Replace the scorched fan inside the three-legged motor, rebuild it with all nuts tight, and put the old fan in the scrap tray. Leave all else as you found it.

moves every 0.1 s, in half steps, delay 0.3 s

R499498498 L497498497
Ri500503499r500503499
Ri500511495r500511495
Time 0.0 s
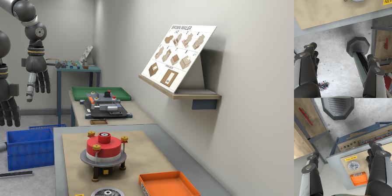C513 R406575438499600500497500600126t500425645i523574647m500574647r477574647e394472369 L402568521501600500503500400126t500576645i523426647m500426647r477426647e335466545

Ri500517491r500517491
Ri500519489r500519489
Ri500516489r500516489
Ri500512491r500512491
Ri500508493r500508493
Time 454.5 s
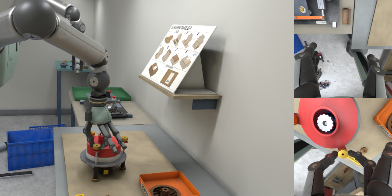C513 R466603491500600500585500447024t500479645i523602629m500520646r477600632e434499432 L410563657501600500524500403126t500576645i523426647m500426647r477426647e340462665

R498500499501614498500t500517494i500494505m500479491r500497503
R496500499502616499500t500517493i500494505m500478490r500494504e501510498
R496498499502616499500t500517493i500494505m500478490r500495504
R496498499502614501500i500494505r500494504
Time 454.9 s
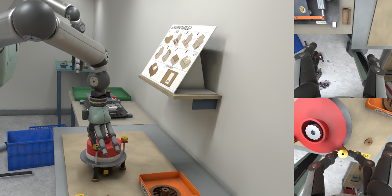C513 R466603490500600500544500410021t500479645i523600631m500518646r477598634e434501431 L410563657501600500524500403126t500576645i523426647m500426647r477426647e340462665

R496498499502616501500i500493505r500493504e502508501
R496498499500616500500i500494504r500495503
R496498499500616500500r500494503
R496498499502618501500i500496502r500494503
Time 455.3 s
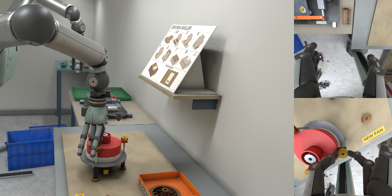C513 R466603491500600501459501409020t500480645i523593637m500518646r477591639e434503430 L410563657501600500524500403126t500576645i523426647m500426647r477426647e340462665

R496498499502616499500i500496502r500494503e500506500
R496498499502616499500i500496502r500494503
R498498501502616501500i500495503m500478491r500495502
R498498501502618501500
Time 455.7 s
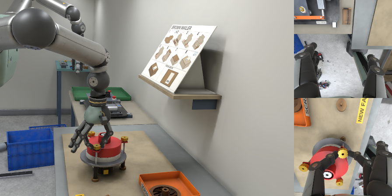C513 R466603491500600500404500473020t500480645i523587641m500518646r477583643e434505429 L410563657501600500524500403126t500576645i523426647m500426647r477426647e340462665

R498498501500616500500e505504504
R498498499500610500500
R498498501500566500500
R498498501500524500500
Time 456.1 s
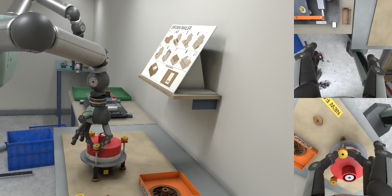C513 R466603491500600500425500566020t500480645i523582644m500518646r477577645e434507429 L410563656501600500524500403126t500576645i523426647m500426647r477426647e340462665

hold
hold
R498498501501496498500t500513496m500483494
R498498499501490498500t500504499m500494498
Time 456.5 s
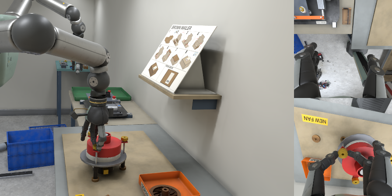C513 R466603491500600500448500585020t500480645i523581644m500518646r477577645e434508429 L410563656501600500524500403126t500576645i523426647m500426647r477426647e340462665

R496498499500480500500t500499500m500501500
R498498499500464500500
R498498499500432500500e502490507
R498498499498400499500t500500499m500501500
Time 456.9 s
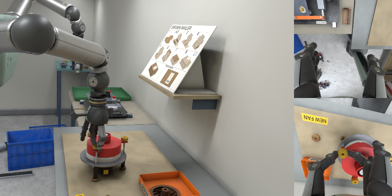C513 R466603491501600500443500582022t500479645i523581644m500519646r477577645e434508429 L410563656501600500524500403126t500576645i523426647m500426647r477426647e340462665

R496498499498388499500t500498500m500502500
R496500499498384499500e501490502
R498500499498386499500t500498500
R499498498498386499500
